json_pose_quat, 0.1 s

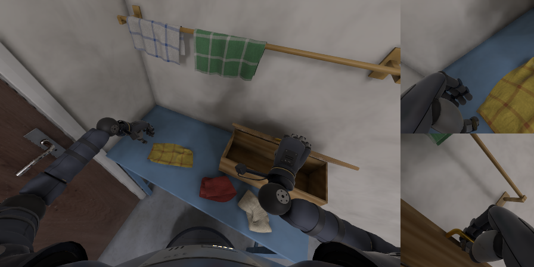R 417 -292 293, 64 -49 -60, 54 -27 80, 0, tips 15 44 123, 20 52 125, 5 48 125, -13 56 121, -27 58 108. L 576 261 102, 0 -10 -99, -89 45 -5, 30, tips 15 -24 124, 21 -69 125, 4 -69 125, -13 -70 122, -28 -71 109. Base. Head 0 52. Camera 127 -1 719, 61 0 -79, 0 -100 0
{"right": {"position": [0.417, -0.292, 0.293], "rotation": [0.412, 0.779, 0.439, 0.176], "gripper": 0.000, "thumb": [0.015, 0.044, 0.123], "index": [0.020, 0.052, 0.125], "middle": [0.005, 0.048, 0.125], "ring": [-0.013, 0.056, 0.121], "little": [-0.027, 0.058, 0.108]}, "left": {"position": [0.576, 0.261, 0.102], "rotation": [0.026, 0.523, -0.851, 0.043], "gripper": 0.030, "thumb": [0.015, -0.024, 0.124], "index": [0.021, -0.069, 0.125], "middle": [0.004, -0.069, 0.125], "ring": [-0.013, -0.070, 0.122], "little": [-0.028, -0.071, 0.109]}, "base": [0.000, 0.000, 0.000], "head": [0.000, 0.909]}

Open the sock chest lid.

{"right": {"position": [0.420, -0.294, 0.299], "rotation": [0.417, 0.779, 0.436, 0.172], "thumb": [0.018, 0.065, 0.113], "index": [0.019, 0.039, 0.119], "middle": [0.005, 0.043, 0.122], "ring": [-0.012, 0.054, 0.121]}, "left": {"position": [0.576, 0.261, 0.103], "rotation": [0.026, 0.523, -0.851, 0.044]}}
